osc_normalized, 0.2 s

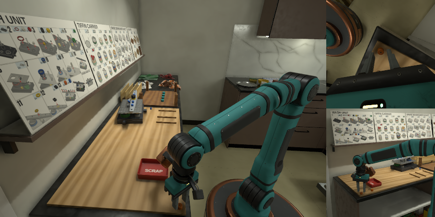R 512 252 42, 0 0 -100, 78 63 0, 35. Camera 574 646 579, 1 -91 -42, -100 -2 2

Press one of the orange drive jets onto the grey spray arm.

[-0.002, -0.002, -0.039, -0.004, 0.005, -0.002, 0.36]
